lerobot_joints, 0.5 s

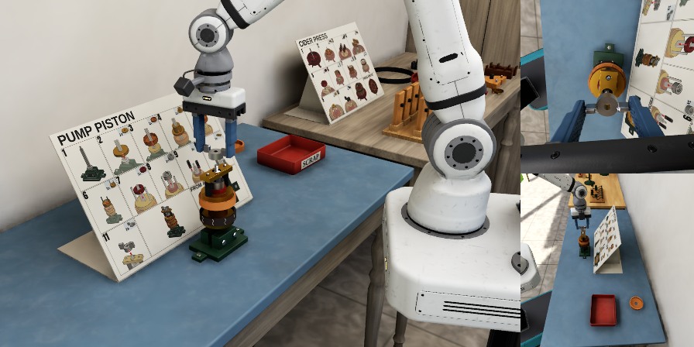R joints -3 14 113 0 53 109, 509 26 223, 0 1 -100, 96 -28 0, 55. Torso joints 490. Base. Camera 259 999 647, 15 -89 -43, -99 -17 0
{"j1.pos": -3.1, "j2.pos": 13.8, "j3.pos": 113.3, "j4.pos": 0.4, "j5.pos": 52.9, "j6.pos": 109.2, "grip.pos": 50, "t1.pos": 490.2, "forward.pos": 0.0, "left.pos": 0.0, "turn_left.pos": 0.0}

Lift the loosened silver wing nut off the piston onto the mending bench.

{"j1.pos": -12.4, "j2.pos": 14.0, "j3.pos": 114.8, "j4.pos": 0.1, "j5.pos": 51.1, "j6.pos": 124.7, "grip.pos": 40, "t1.pos": 490.1, "forward.pos": -0.2, "left.pos": 0.0, "turn_left.pos": 0.0}
